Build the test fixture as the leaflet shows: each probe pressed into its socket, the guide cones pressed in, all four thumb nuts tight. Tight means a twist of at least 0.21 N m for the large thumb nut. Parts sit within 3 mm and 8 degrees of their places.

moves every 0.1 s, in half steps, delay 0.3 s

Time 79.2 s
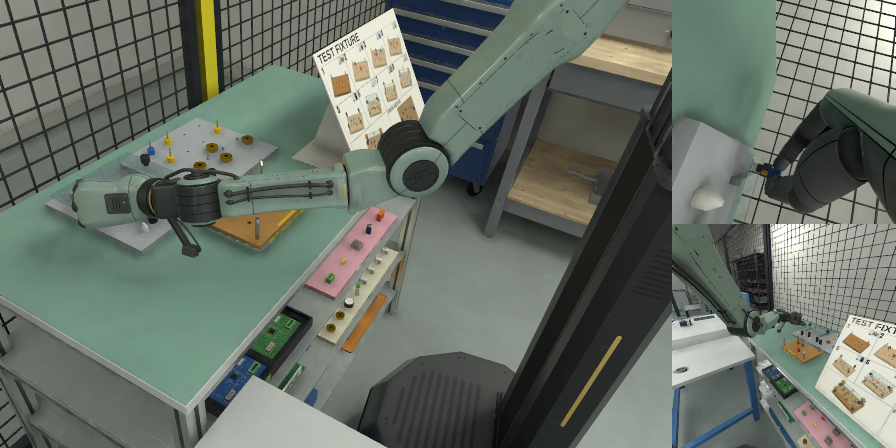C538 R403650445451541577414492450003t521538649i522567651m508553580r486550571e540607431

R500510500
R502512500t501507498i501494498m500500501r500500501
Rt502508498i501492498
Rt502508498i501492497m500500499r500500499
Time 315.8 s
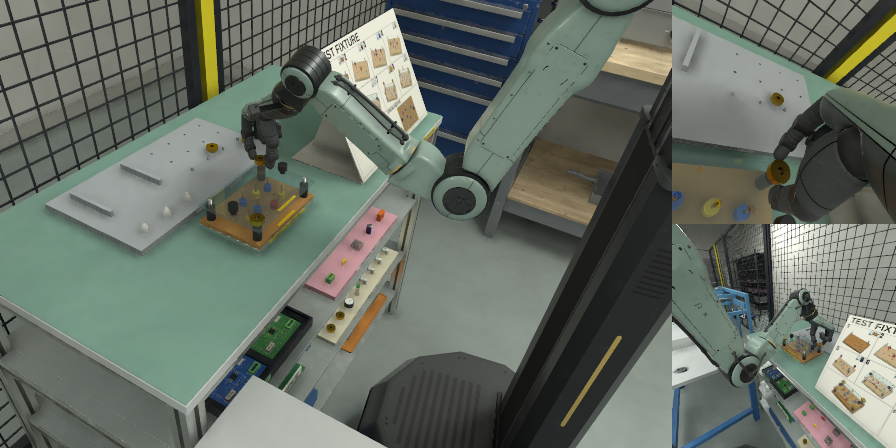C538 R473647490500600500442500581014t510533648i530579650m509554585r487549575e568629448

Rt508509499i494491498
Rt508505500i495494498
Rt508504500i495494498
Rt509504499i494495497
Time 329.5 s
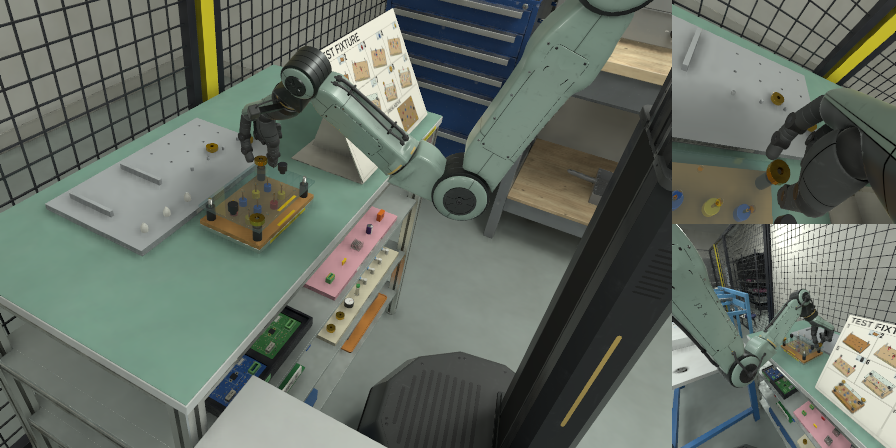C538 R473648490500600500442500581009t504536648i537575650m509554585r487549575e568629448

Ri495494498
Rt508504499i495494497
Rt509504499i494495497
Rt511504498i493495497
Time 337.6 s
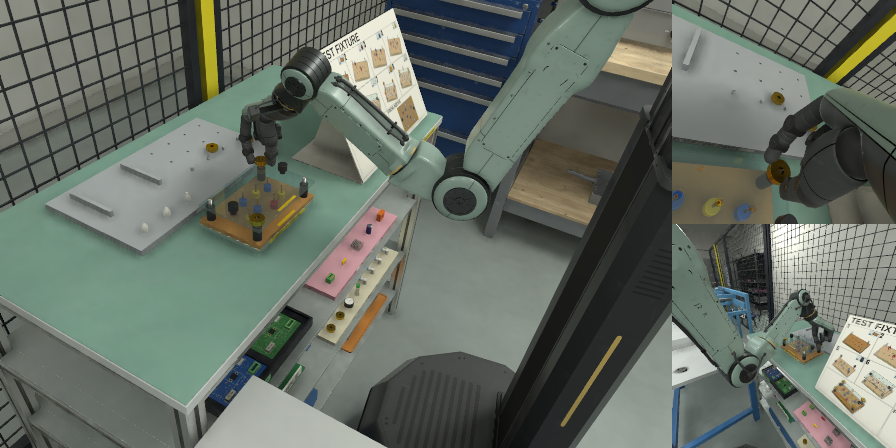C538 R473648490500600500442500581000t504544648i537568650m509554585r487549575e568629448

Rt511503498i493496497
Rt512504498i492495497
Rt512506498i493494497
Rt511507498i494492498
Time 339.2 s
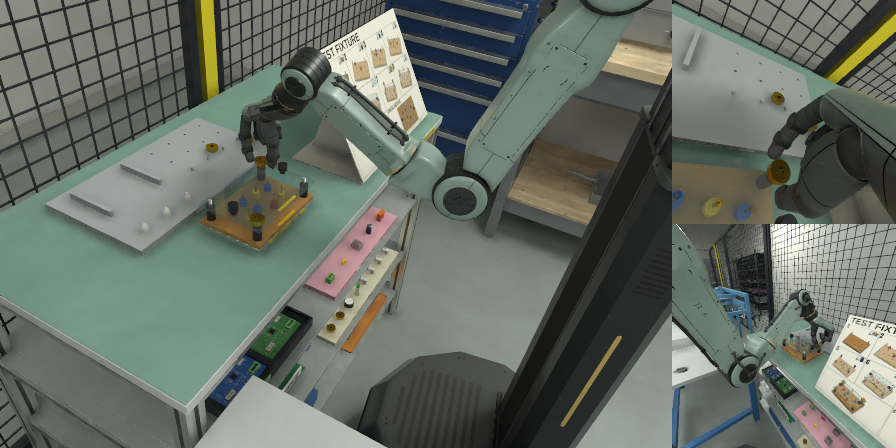C538 R473648490500600500442500581009t504536648i537575651m509554585r487549575e568629448

Ri496494498
Rt509504500i496494498
Rt509504499i494495498
Rt511503498i493495497
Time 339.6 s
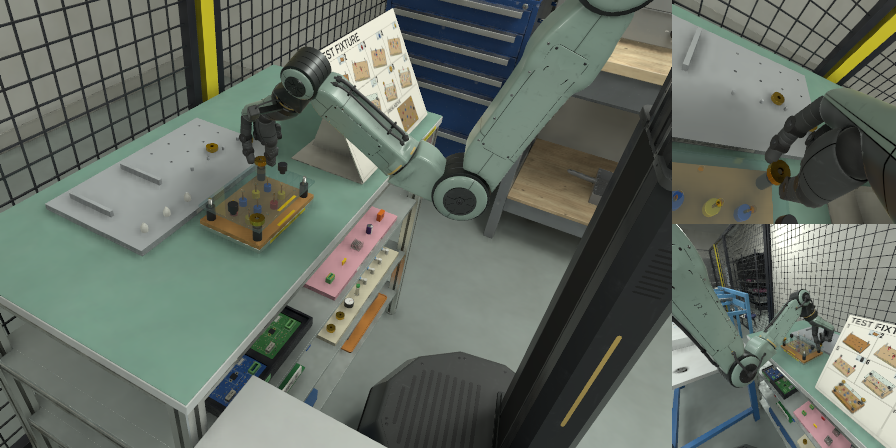C538 R473648490500600500442500581000t504543648i536570650m509554585r487549575e568629448

Rt512504498i492495497
Rt513505498i492494497
Rt513507498i493493497
Rt511508498
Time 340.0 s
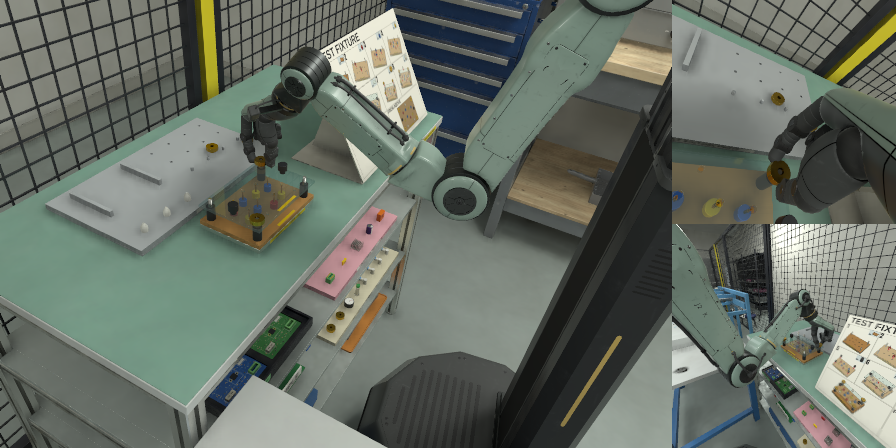C538 R472648490500600500442500581006t508539648i531573651m509554585r487549575e568629448

Rt506499500i497499500
Rt504497500i498502500
Rt503495500i499504500
Rt498496500i501503500
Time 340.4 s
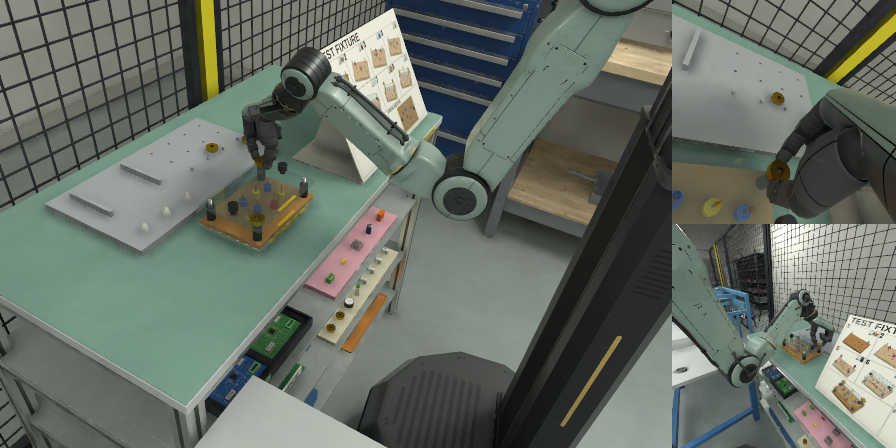C538 R473648490500600500442500581010t518536648i522577650m509554585r487549575e568629448

Rt491499500i508500500
Rt484504500i514496500
Rt483509500i516492500
Rt489509499i510491499
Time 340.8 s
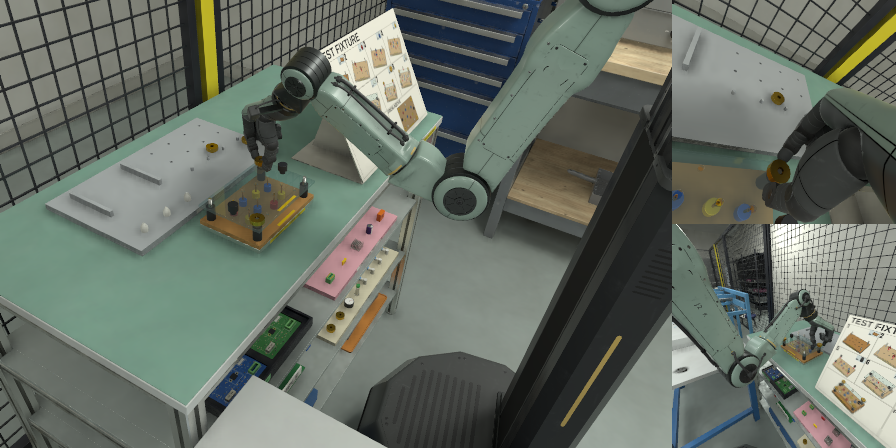C538 R473648490500600500442500581017t520531648i522580651m509554585r487549575e568629448

Rt498509499i502491499
Rt505509499i496491498
Rt508509499i494491498
Rt508505500i495494498
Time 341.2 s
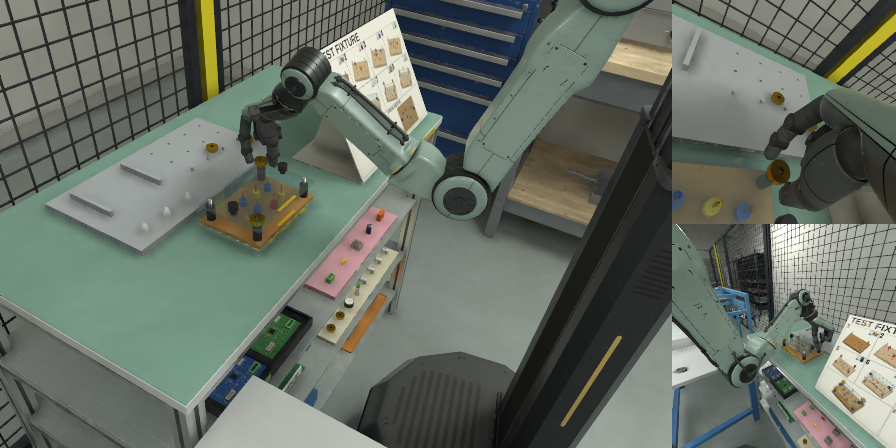C538 R473648490500600500442500581004t502540648i539572650m509554585r487549575e568629448

Rt508504500i495494498
Rt509504500i495495498
Rt510503499i494495498
Rt512504498i493495497
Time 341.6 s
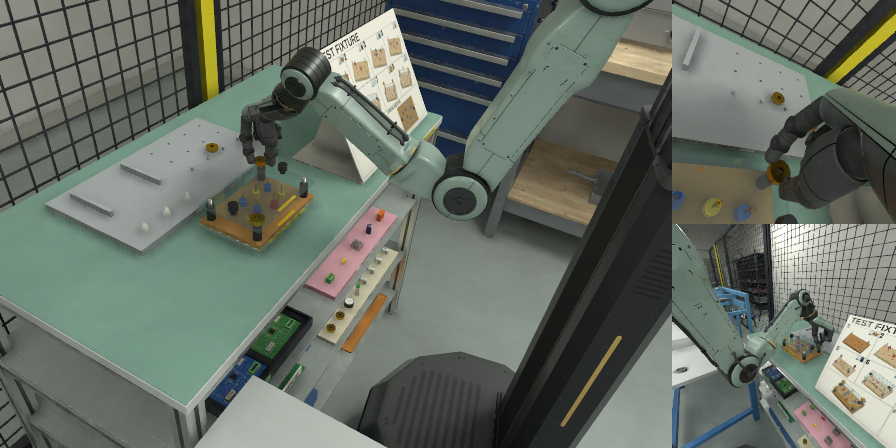C538 R473648490500600500442500581000t505543648i535570650m509554585r487549575e568629448

Rt513504498i492494497
Rt513506498i493493497
Rt512507498i494492497
Rt510508498
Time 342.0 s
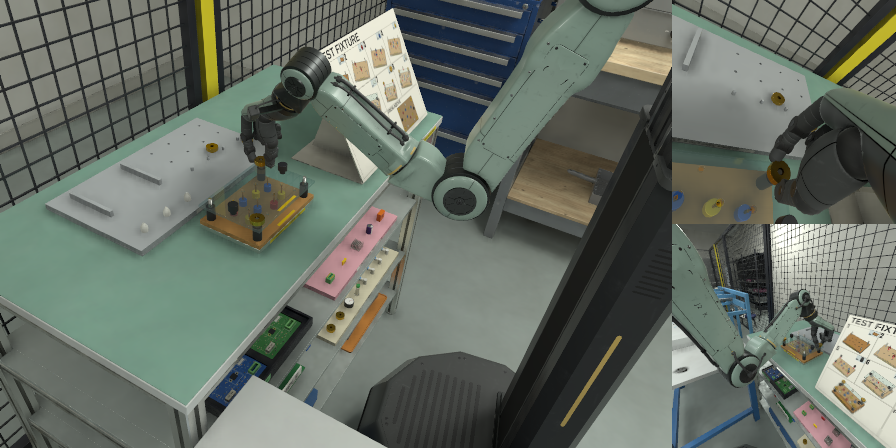C538 R473648490500600500442500581006t510539648i530574651m509554585r487549575e568629448

Rt505498500i497501500
Rt504495500i499504500
Rt501495500i499504500
Rt495497500i505502500
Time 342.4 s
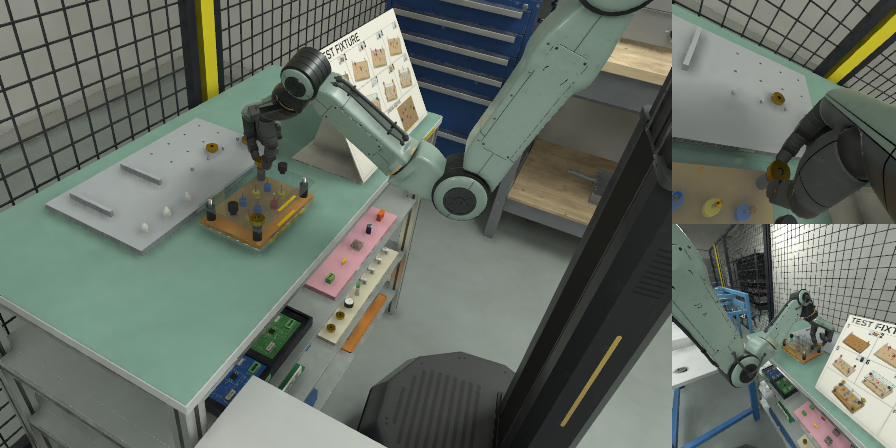C538 R473648490500600500442500581010t518536648i521576650m509554585r487549575e568629448

R500500500t487502500i512498500
Rt483507500i516493500
Rt485509500i513492500
Rt494509499i505492499
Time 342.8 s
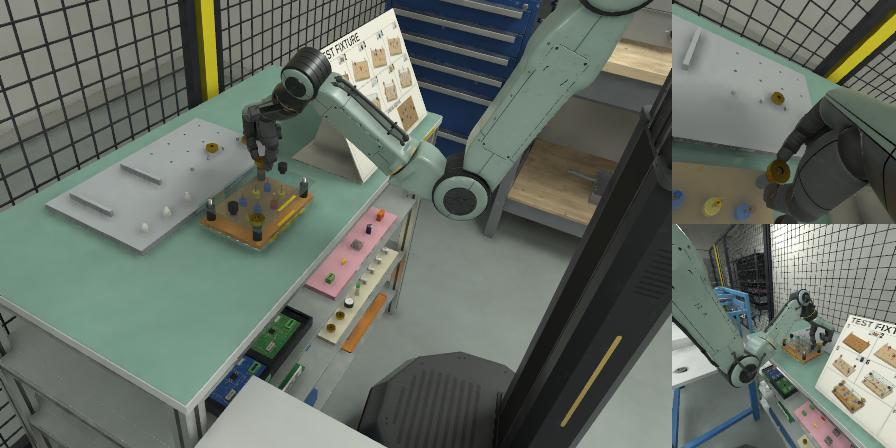C538 R473648490500600500442500581017t518531648i524580650m509554585r487549575e568629448

Rt503510499i498491498
Rt508510499i494490498
Rt508505500i495493498
Rt508504500i496494498
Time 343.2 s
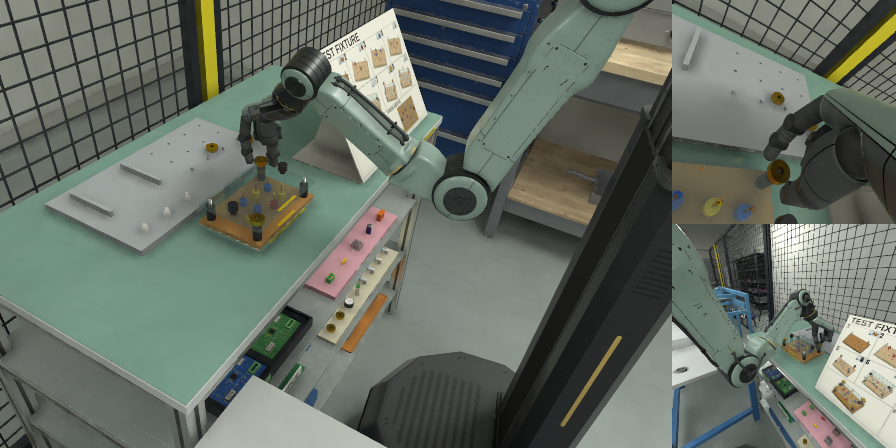C538 R473648490500600500442500581002t502541648i538571650m509554585r487549575e568629448

Rt508503500i495495498
Rt510503499i494496498
Rt512503499i493496498
Rt513503498i493495497
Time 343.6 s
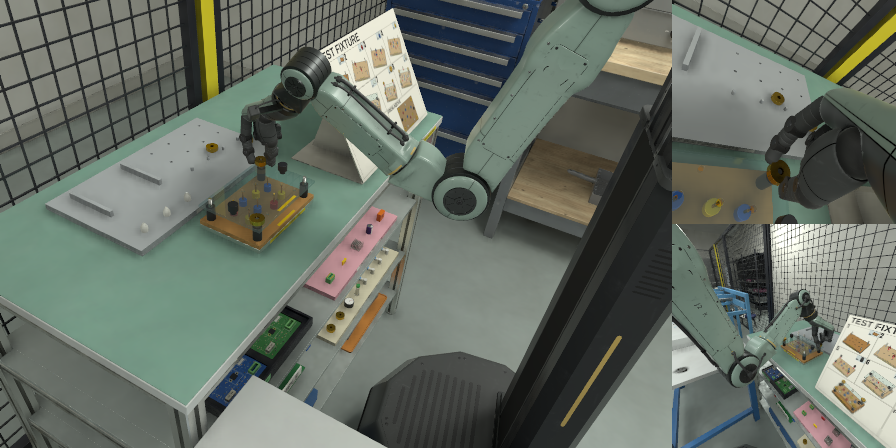C538 R473648490500600500442500581000t505543648i535569650m509554585r487549575e568629448

Rt513505498i492494497
Rt513506498i493493497
Rt512507499i495492498
R502500500t509507498i498492498
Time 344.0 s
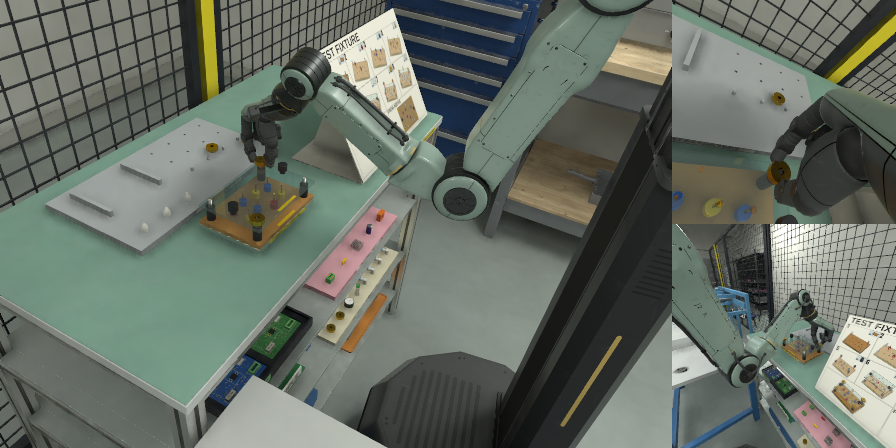C538 R472648490500600500442500581007t510538648i528574650m509554585r487549575e568629448

Rt507503499i499496499
Rt506497500i499502499
Rt506495500i499504499
Rt504496500
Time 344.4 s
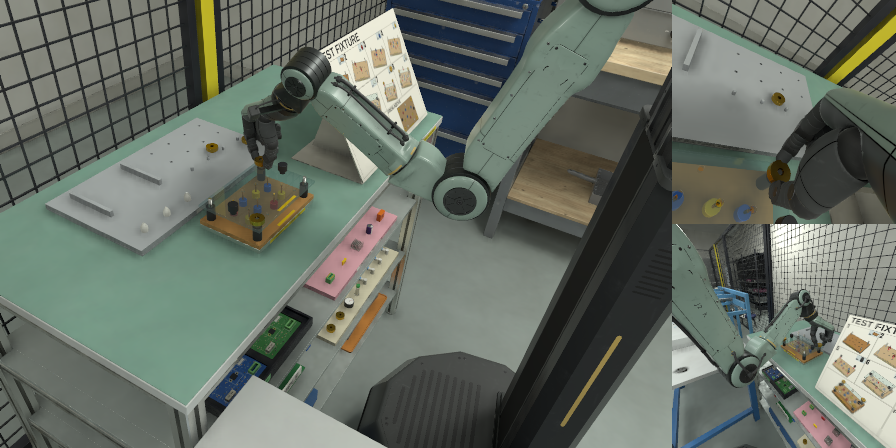C538 R472648490500600500441500581010t515536648i521576651m509554585r487549575e568629448

Rt501498500
Rt499499500i501501500
hold
Ri499500500
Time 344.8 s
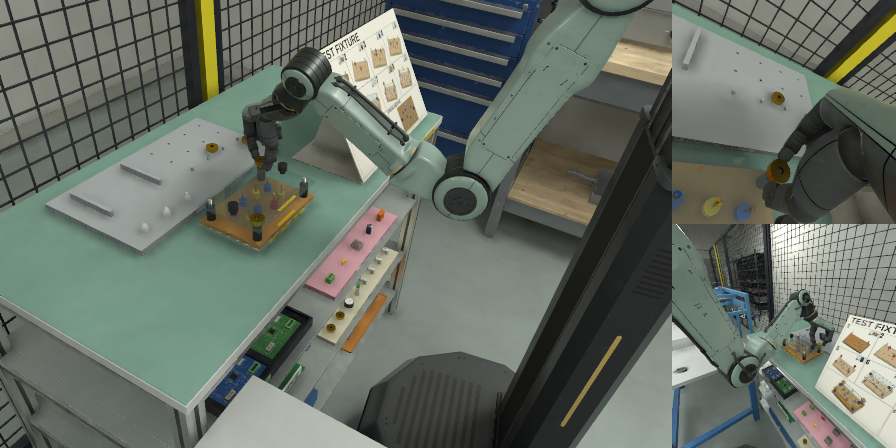C538 R473648490500600500442500581017t521531648i521580650m509554585r487549575e568629448

Rt499500501i499500500m499499504r500499503
Rm499500503r500499505
Rt499497501i499503500m500500503
R498486502t499496500m500500502
R497466509500502500500t499495500
R490464532500510500500t500498500i500501500
R480476560500518500500t500501500
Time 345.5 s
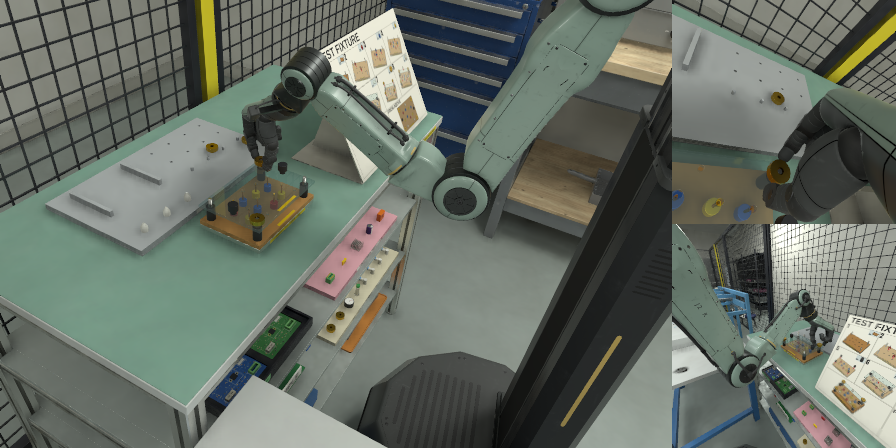C538 R473648490500600500442500581018t520531648i520582650m508553588r487548580e568629448

R472492582500522500500t500501500
R470504593502524500500
R468510595502526500500
R470510593502526500500
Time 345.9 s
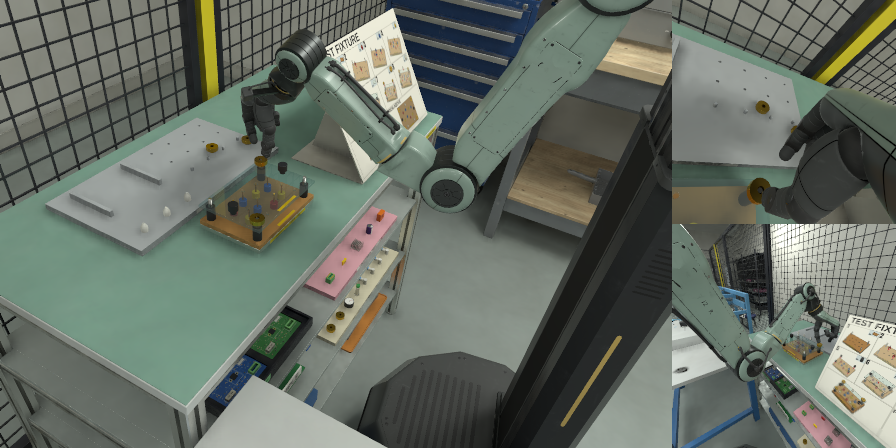C538 R470642497500600499448500585022t519527649i520584650m508553589r487548580e561627451

R472512584502524502500
R477514573502520502500
R483518550502514502500
R490520526502508502500
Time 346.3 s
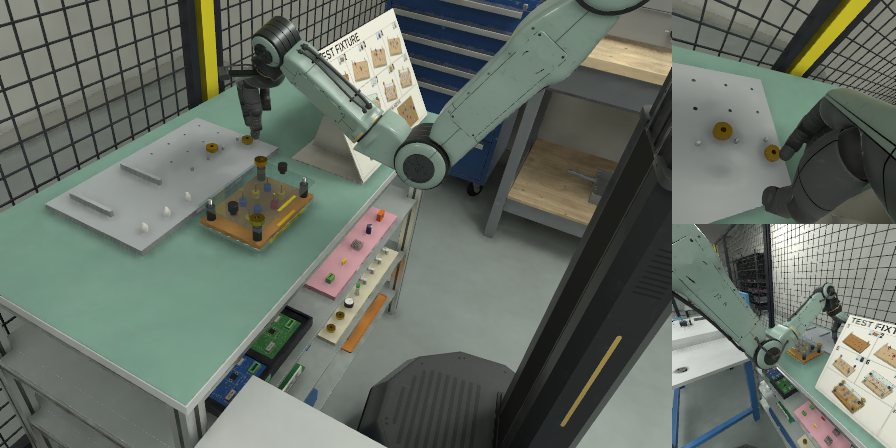C538 R464643518501600499466501594022t520528649i520584650m508553589r487548580e550621460

R497514509
R500506500
hold
R500500500
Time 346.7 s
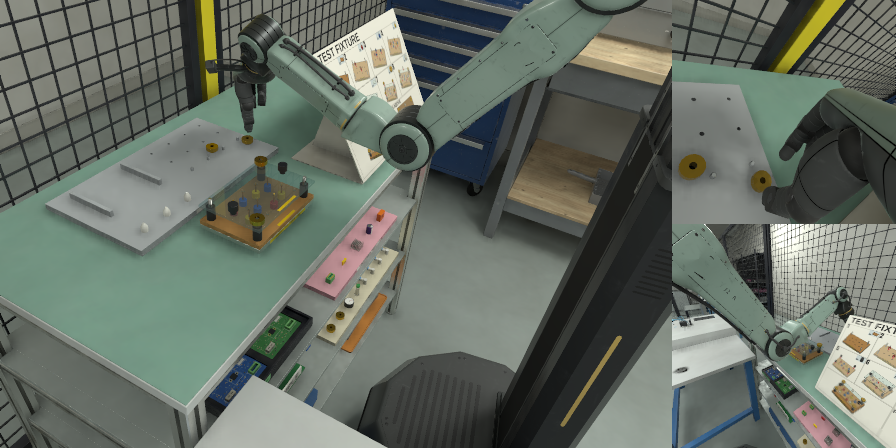C538 R460647530500600500476500597022t520528648i520584650m508553589r487548580e545616465

R500500500
R500512500
R500528500
R500536500
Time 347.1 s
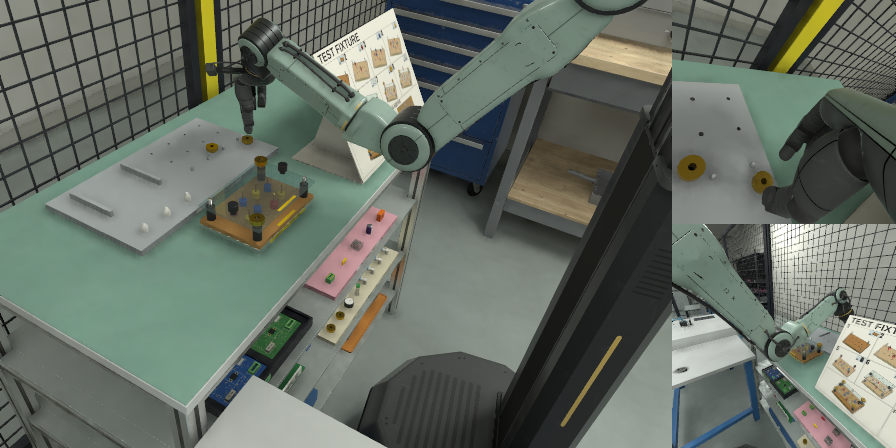C538 R460648530500600500477500597022t520528649i520584650m508553589r487548580e545616465

R500538502
R500532500
R500524500
R500514500
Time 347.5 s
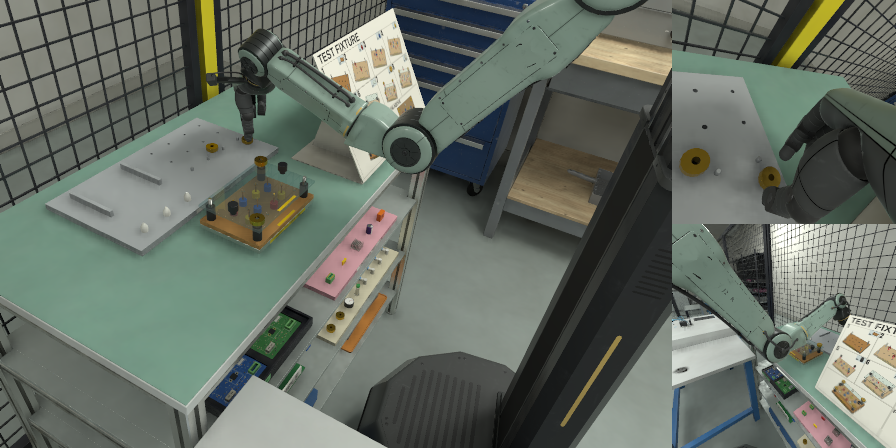C538 R460654530500600500476500597022t520528649i520584650m508553589r487548580e546617465

hold
hold
Rt500502500i500498500
Rt500505500i500496500
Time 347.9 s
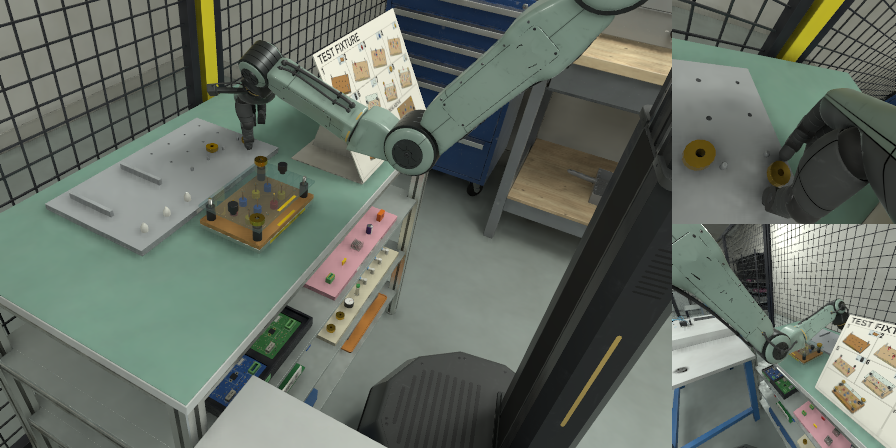C538 R459659530500600500476500597022t520528649i520584650m508553589r487548580e547618464

hold
Rt500504500i500496500
Rt500504500i501496500
Ri501496500
Rt499504500i500496500
Rt499500500i499500500
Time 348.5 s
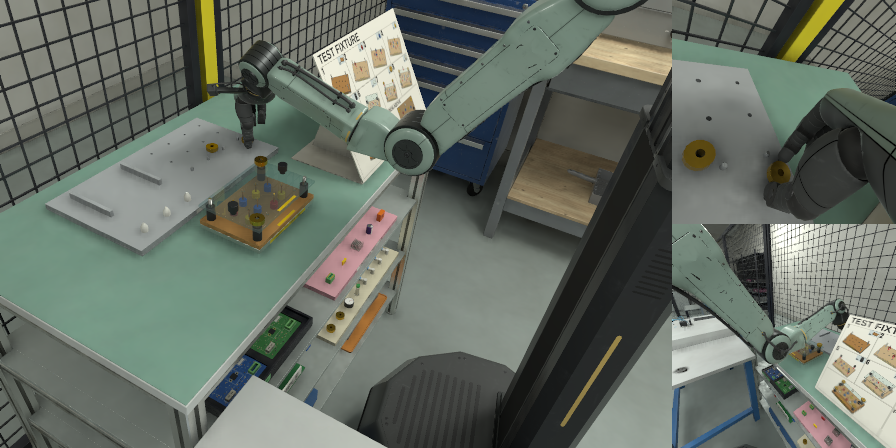C538 R459659530500600500477500597014t520533649i520580650m508553589r487548580e547618464

Rt500504499i500495499m500500499r500500499
Rt501509497i501491497m500500496r500500496
Rt502512497i502488497
Rm500500496r500500496
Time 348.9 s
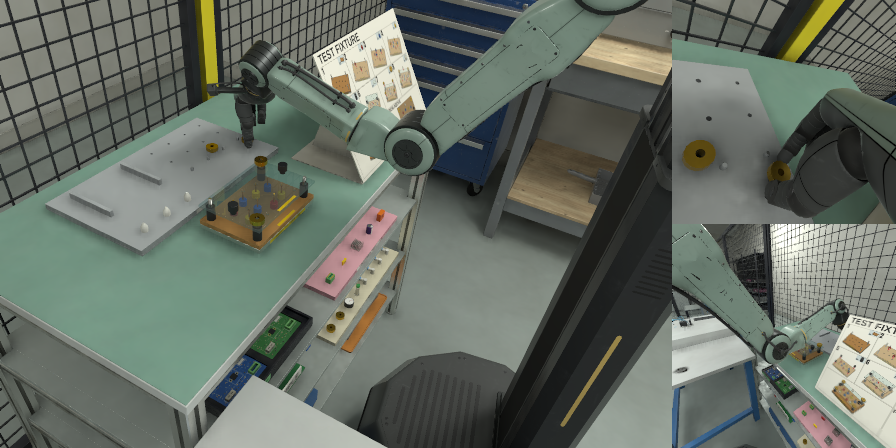C538 R459659530500600500477500597012t519535649i520578650m508553589r487548580e547618464

Rt502512497i502489497m500500496r500500497
Rt501512497m500500496r500500497
Rm500500496r500500497
R500492500m500500496r500501497
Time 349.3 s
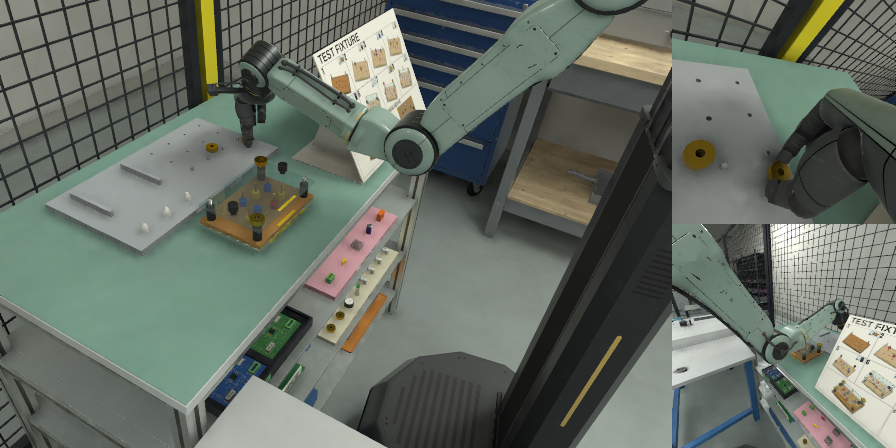C538 R459659530500600500477500597010t520536648i521576650m508553584r487549575e547618464

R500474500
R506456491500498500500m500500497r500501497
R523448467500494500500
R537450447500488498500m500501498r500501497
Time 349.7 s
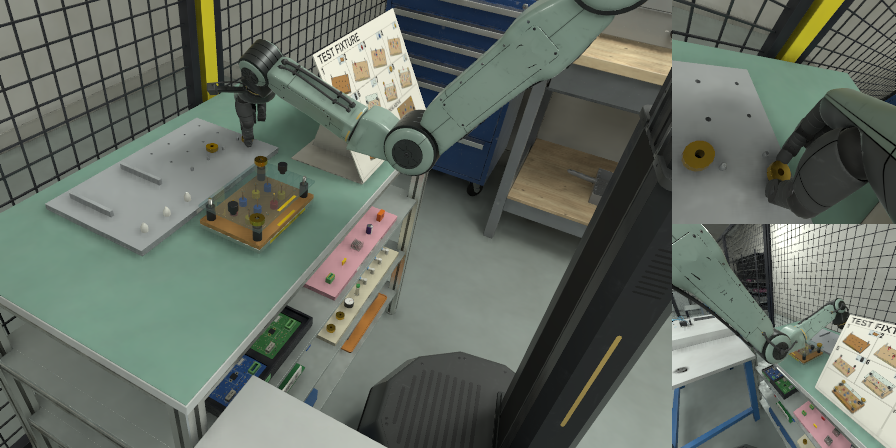C538 R460658530500600500477500597010t519536648i521576650m508553579r487549571e547618464

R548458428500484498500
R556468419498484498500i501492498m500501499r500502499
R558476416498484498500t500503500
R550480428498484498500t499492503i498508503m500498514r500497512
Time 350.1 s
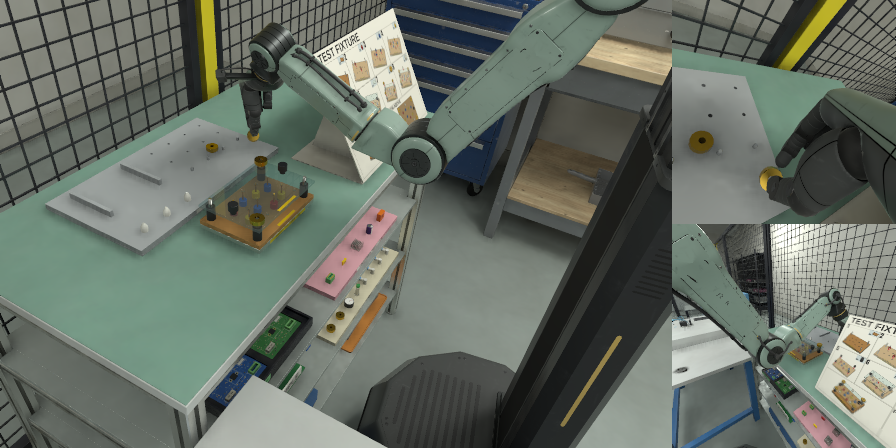C538 R464648524500600501472499596004t520540647i522572649m508553577r487550569e550620461

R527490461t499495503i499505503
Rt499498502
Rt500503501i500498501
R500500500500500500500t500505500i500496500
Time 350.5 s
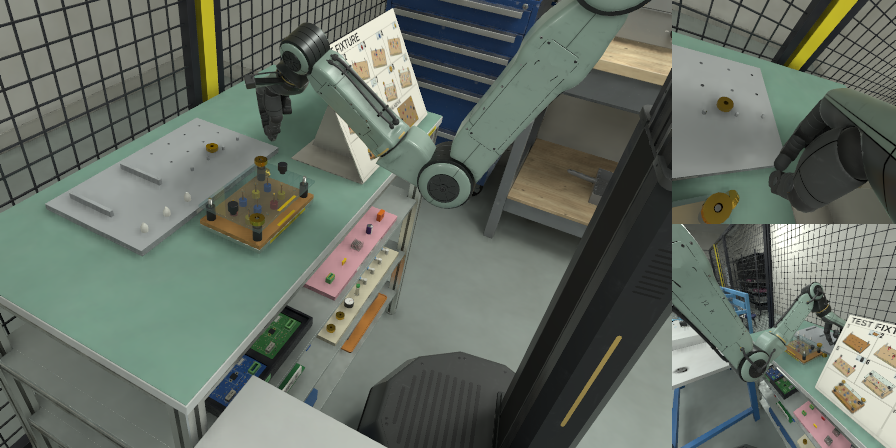C538 R477641505499600501459499591000t520544647i522569649m508552584r487549574e562627453

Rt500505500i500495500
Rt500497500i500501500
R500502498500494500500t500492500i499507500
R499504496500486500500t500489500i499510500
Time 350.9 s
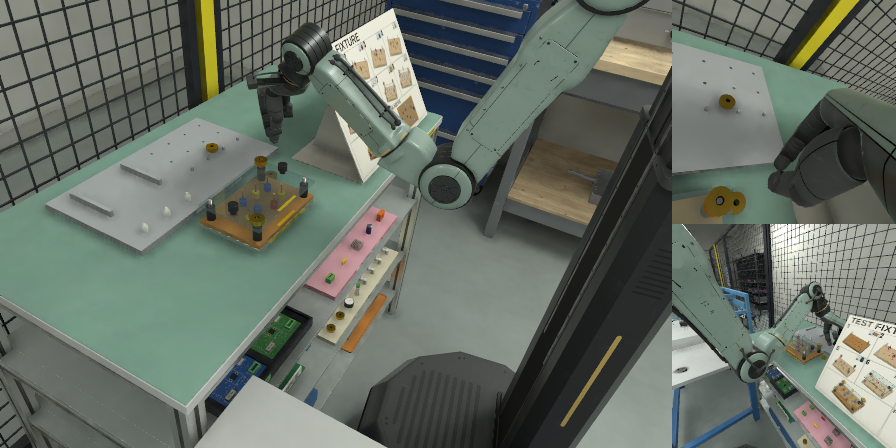C538 R477641505500600500459499591000t520546649i522568650m508552590r487548579e563627453

R499506492500476500500t500488500i499511500
R500510490500470500500t500488500i499511500
R502514487500468500500i499508500
R501516486500466500500
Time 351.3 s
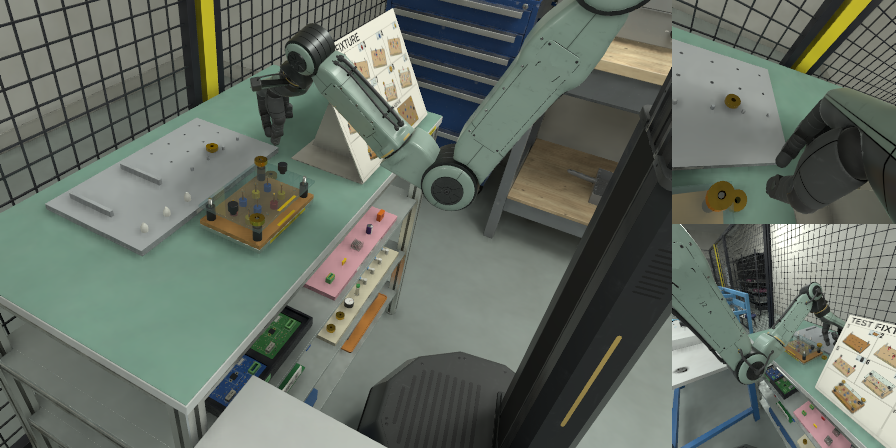C538 R477642504500600500452499588007t520538649i521575650m508552590r487548579e564628453

R499518486500466500500
R500518488498466500500
R500520488498470500500
R500520490500474500500
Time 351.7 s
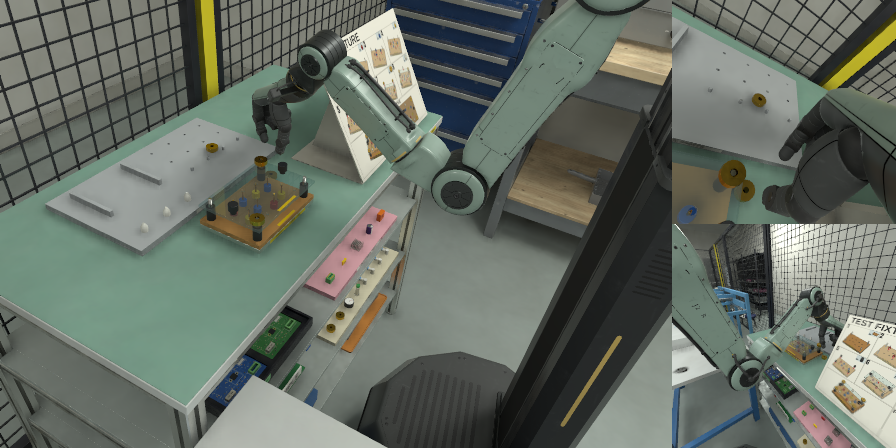C538 R477645501500600501432499573021t519528649i520584650m508552590r487548579e569629452

R501522494500482500500
R501522496498490500500
R500514498
hold
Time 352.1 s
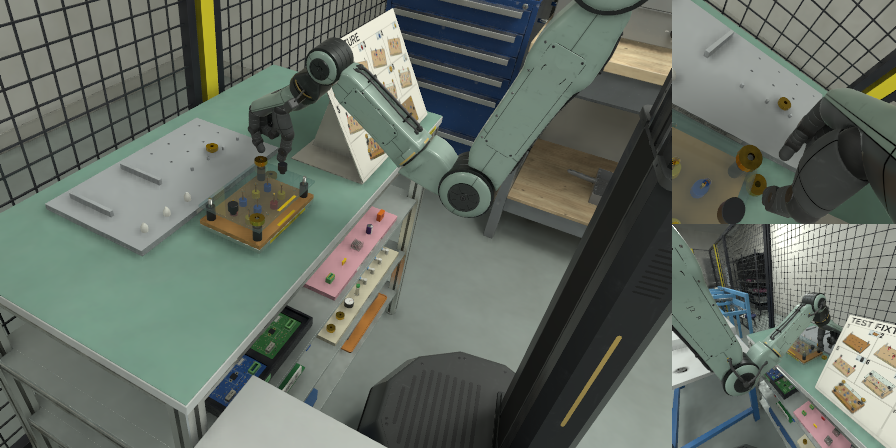C538 R477649499500600500417500556021t519528649i520584650m508552590r487548579e573630452

hold
R500514500502500502500
R500530500
R500538500
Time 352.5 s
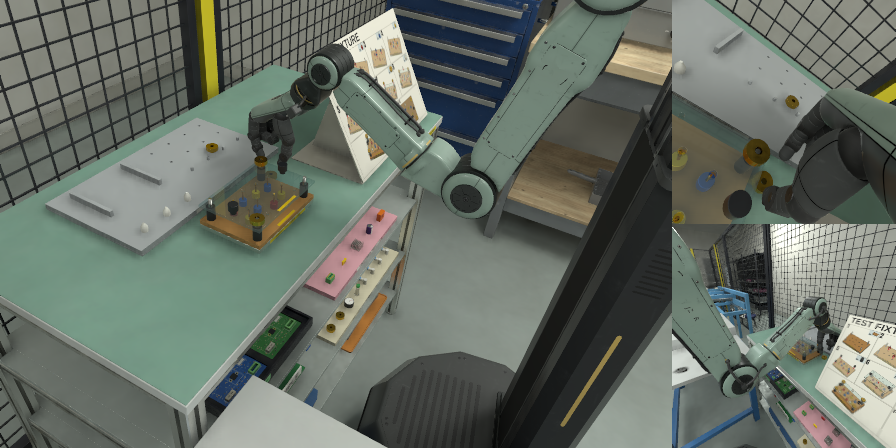C538 R477652498500600500416501554021t519528649i520584650m508552590r487548579e574631451

R500538500
R500530500
R500522500
hold
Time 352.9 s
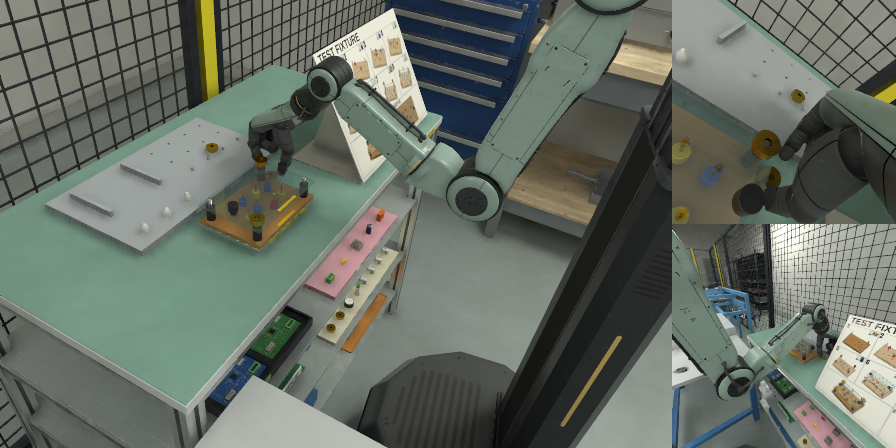C538 R477658498500600500416500554021t519528649i520584650m508552590r487548579e577631450

hold
R500500500
Rt500505500i500496500
Rt500506500i500494500
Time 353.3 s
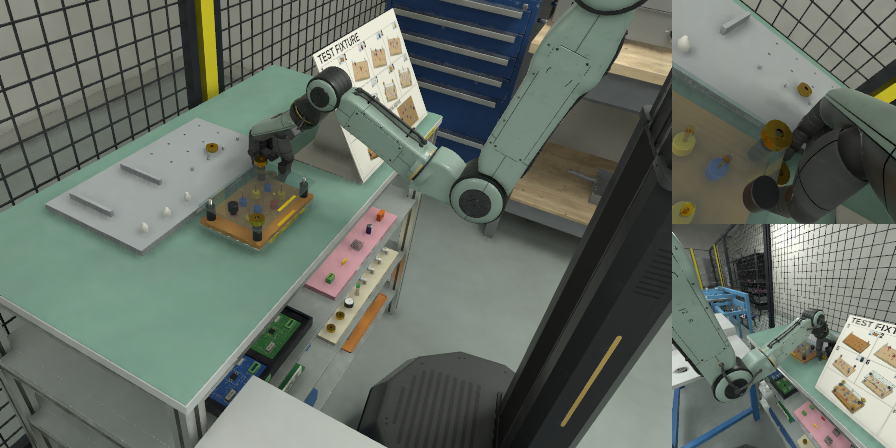C538 R477662498500600500416500554021t519528649i520584650m508552590r487548579e578632449

Rt500506500i500494500
Rt500505500i501494500
Rt500504500i501494500
Rt500500499i500498500
Rt501505498i501494498m500500498r500501499
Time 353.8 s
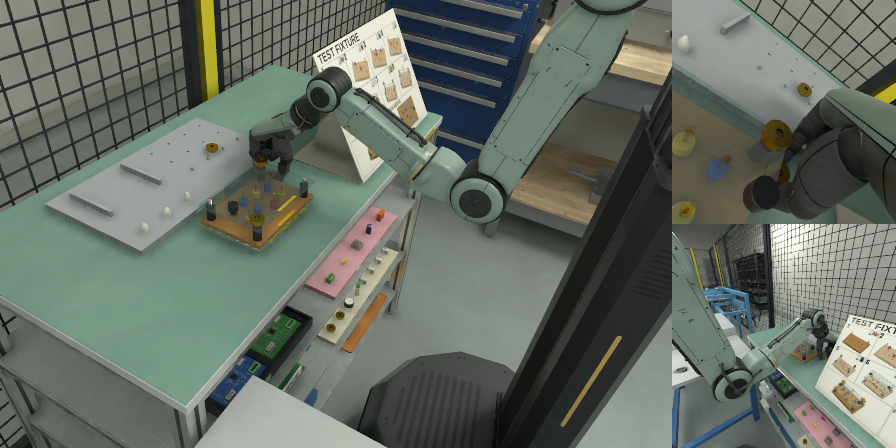C538 R477662498500600501416499554014t520533649i520579650m508552590r487548579e578632449

Rt501510497i502489496m500499496r500500497
Rt501513497i502488496r500500496
Rm500500496
Rm500500496r500500497
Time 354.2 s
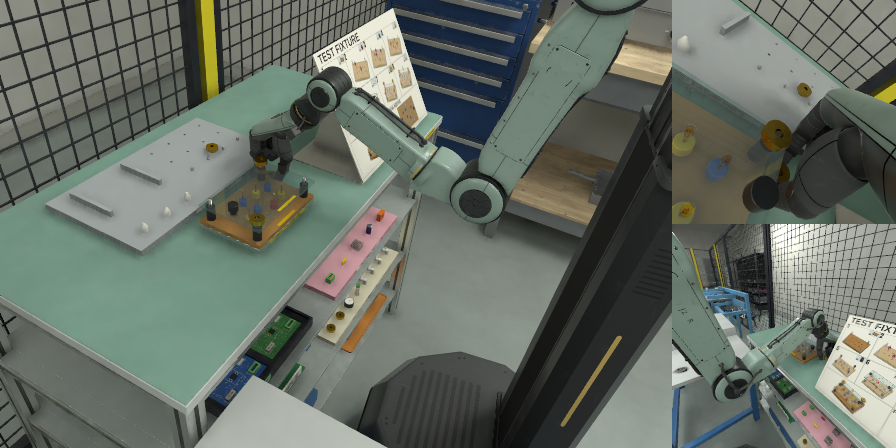C538 R477662498500600501416499554012t519534649i521577651m508552590r487548579e578632449

Rt502512497m500500496r500500497
Rm500500496r500500497
Rm500500496r500501497
Rt503512497m500500496r500501497
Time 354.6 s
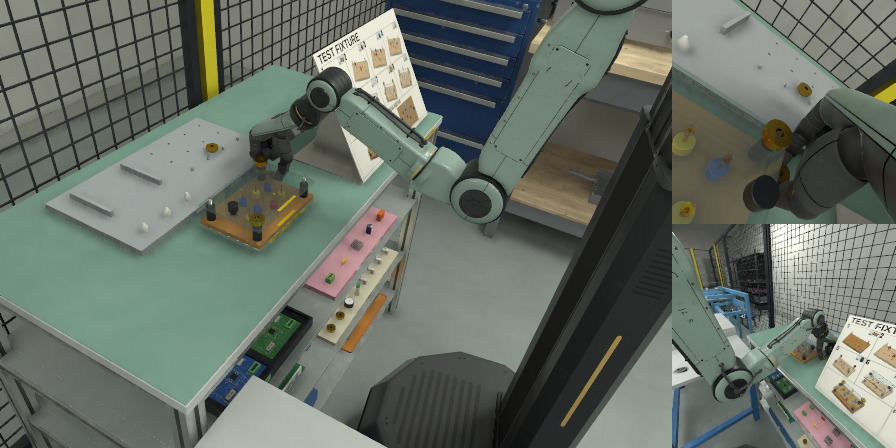C538 R477662498500600501416499554010t519535648i521575650m508552584r487548575e578632449

R500488500
R500470500m500501498r500501497
R502448498500498500500
R505426495500496500500
